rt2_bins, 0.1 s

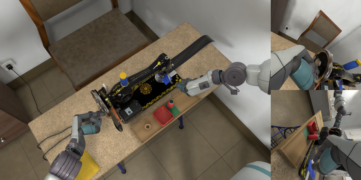R 589 -366 831, 71 1 -71, 2 100 3, 0, tips 21 46 153, 25 70 155, 9 55 92. L 652 31 912, 0 -92 -38, -95 -12 29, 0, tips 30 -55 100, 26 -58 152, 8 -54 93. Base. Camera 324 61 1800, 35 -21 -91, -59 -81 -3

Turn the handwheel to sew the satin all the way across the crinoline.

0 128 128 128 128 128 128 254 128 128 128 128 128 128 128 128 128 144 128 137 128 128 128 255 128 128 128 128 129 128 128 128 128 128 128 128
